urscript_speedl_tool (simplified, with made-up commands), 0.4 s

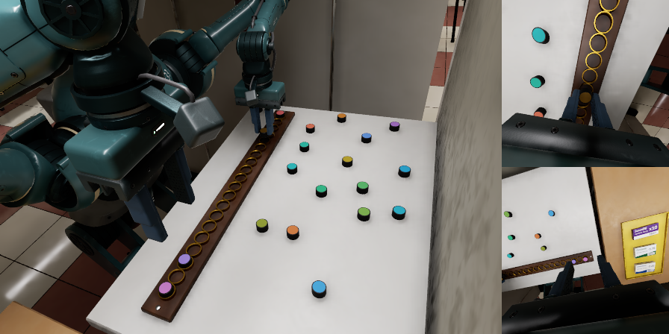R -117 252 249, 0 100 0, -40 0 -92, 44. L -26 478 730, 0 100 0, -92 0 40, 22. Base. Camera 532, -8 63 77, 99 12 0

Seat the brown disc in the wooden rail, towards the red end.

right: speedl(in_tool([0.000, 0.000, 0.000, 0.00, 0.00, 0.00]), a=5)
right: rq_move(154)
left: speedl(in_tool([0.001, 0.004, 0.015, 0.00, 0.00, 0.00]), a=5)
left: rq_move(219)
set_base([0.000, 0.000, 0.000])
